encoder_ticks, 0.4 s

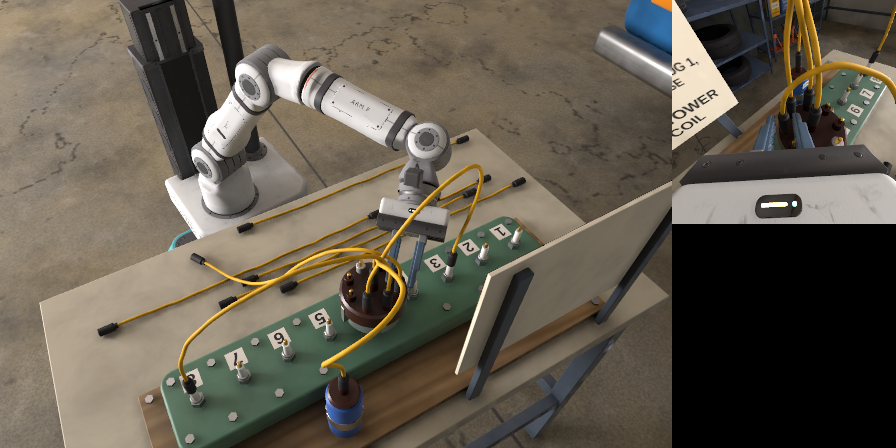R joints -17 30 66 -60 69 84, 755 29 185, 54 -67 -51, -78 -62 0, 24. Torso joints 197. Base. Camera 1095 -310 867, -55 36 -76, 57 82 -3
1851,2384,2798,1371,2833,3000,24,197,0,0,2048

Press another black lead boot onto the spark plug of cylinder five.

1840,2322,2853,1416,2838,2942,24,196,0,0,2048
